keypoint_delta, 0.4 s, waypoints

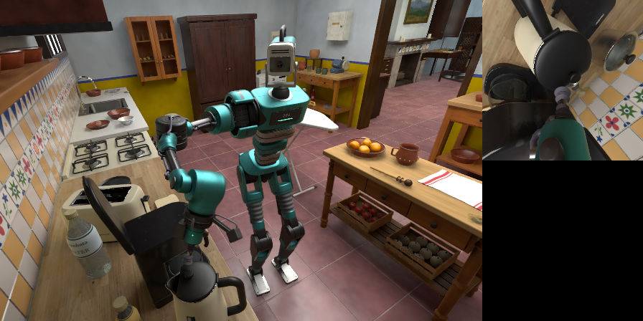R -147 467 370, -32 88 -35, -8 -40 -91, 40. Camera 663, -2 49 87, 100 5 0

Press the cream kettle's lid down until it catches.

R494529500
